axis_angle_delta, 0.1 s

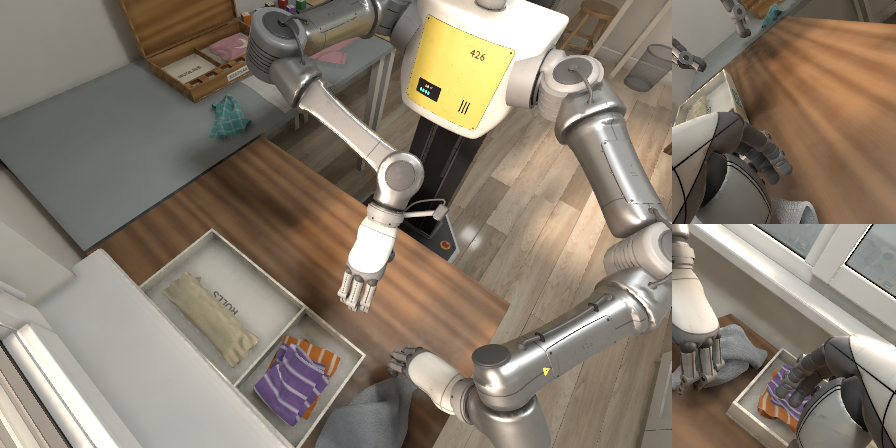R 641 157 168, 6 12 -99, 98 17 8, 59, tips 12 13 134, 25 88 135, 6 89 135, -12 89 131. L 680 327 54, 0 -1 -100, 8 100 -1, 57, tips 13 -14 134, 25 -87 135, 6 -87 135, -11 -88 131. Base. Camera 905 241 774, -46 -32 -83, -64 77 6

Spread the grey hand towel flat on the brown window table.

right position: 0.0 0.0 0.0; thumb: 0.0 0.0 0.0; index: 0.0 0.0 0.0; middle: 0.0 0.0 0.0; ring: 0.0 0.0 0.0
left position: 0.1 -0.1 -1.4; rotation: 0.12 -0.08 -0.99 1.5; gripper: 5.7; thumb: 0.0 0.0 0.0; index: 0.0 0.0 0.0; middle: 0.0 0.0 0.0; ring: 0.0 0.0 0.0
base: 0.0 0.0 0.0
